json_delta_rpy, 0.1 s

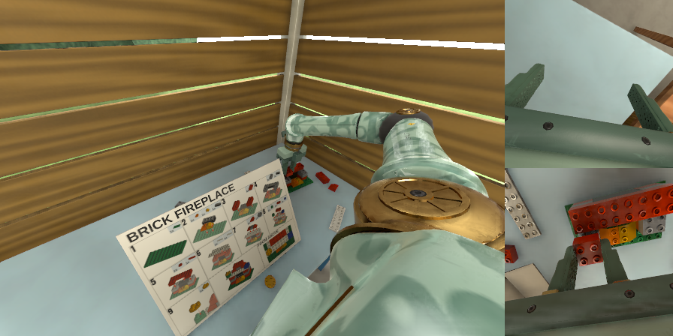R 406 -576 834, 1 0 -100, -34 -94 -1, 31. L 351 290 1010, 0 0 -100, 0 100 0, 110. Base. Head -48 40. Camera 154 -63 1310, 51 -57 -64, -74 -67 0

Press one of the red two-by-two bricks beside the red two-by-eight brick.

{"right": {"position": {"x": 0.9, "y": -0.8, "z": -4.9}, "grip": 0.00}}
